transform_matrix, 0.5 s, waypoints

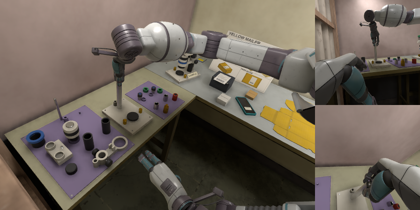R 767 -200 184, 1 0 -100, 54 -84 1, 13, tips 22 40 153, 35 75 154, 9 72 154. L 458 18 30, 32 -60 -73, -89 9 -46, 119, tips 21 14 152, 30 -130 154, 6 -130 154. Base. Camera 402 366 636, 22 -72 -65, -91 -39 13
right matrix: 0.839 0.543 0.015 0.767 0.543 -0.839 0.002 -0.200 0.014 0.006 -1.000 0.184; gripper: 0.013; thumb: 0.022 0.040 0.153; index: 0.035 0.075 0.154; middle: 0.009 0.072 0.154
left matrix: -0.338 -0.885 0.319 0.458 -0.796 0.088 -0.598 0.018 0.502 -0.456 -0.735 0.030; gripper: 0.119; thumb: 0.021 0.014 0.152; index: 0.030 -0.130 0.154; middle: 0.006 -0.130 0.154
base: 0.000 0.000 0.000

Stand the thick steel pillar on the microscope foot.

right matrix: 0.965 0.263 0.008 0.767 0.263 -0.965 0.005 -0.200 0.009 -0.003 -1.000 0.187; gripper: 0.000; thumb: 0.025 0.073 0.140; index: 0.031 0.060 0.148; middle: 0.008 0.056 0.146
left matrix: -0.338 -0.885 0.319 0.458 -0.796 0.088 -0.599 0.018 0.502 -0.456 -0.735 0.031; thumb: 0.021 0.013 0.152
